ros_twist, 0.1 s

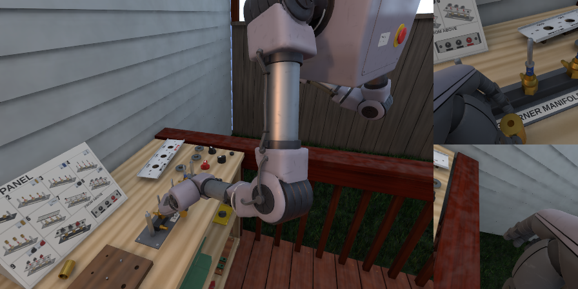R 399 -330 286, 0 0 -100, 100 0 0, 96, tips 15 -12 123, 26 105 124, 5 106 125, -16 106 122, -40 102 103. L 326 347 64, 16 -42 -89, -87 -48 8, 14, tips 15 -26 125, 22 -68 126, 5 -44 71, -11 -40 63, -27 -38 57. Base. Camera -262 617 686, 69 -54 -49, -63 -77 -4

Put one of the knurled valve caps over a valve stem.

right_twist: {linear: {x: 0.000, y: 0.000, z: 0.000}, angular: {x: 0.00, y: 0.00, z: 0.00}}
right_gripper: {position: 0.096}
right_thumb: {thumb_x: 0.000, thumb_y: 0.000, thumb_z: 0.000}
right_index: {index_x: 0.000, index_y: 0.000, index_z: 0.000}
right_middle: {middle_x: 0.000, middle_y: 0.000, middle_z: 0.000}
right_ring: {ring_x: 0.000, ring_y: 0.000, ring_z: 0.000}
right_little: {little_x: 0.000, little_y: 0.000, little_z: 0.000}
left_twist: {linear: {x: 0.000, y: 0.001, z: 0.154}, angular: {x: 0.06, y: 0.06, z: 0.18}}
left_gripper: {position: 0.000}
left_thumb: {thumb_x: 0.011, thumb_y: -0.033, thumb_z: -0.011}
left_index: {index_x: 0.000, index_y: 0.032, index_z: -0.011}
left_middle: {middle_x: 0.000, middle_y: 0.000, middle_z: -0.019}
left_ring: {ring_x: 0.000, ring_y: 0.001, ring_z: -0.019}
left_little: {little_x: 0.000, little_y: 0.000, little_z: 0.000}
cmd_vel: {linear: {x: 0.000, y: 0.000}, angular: {z: 0.00}}
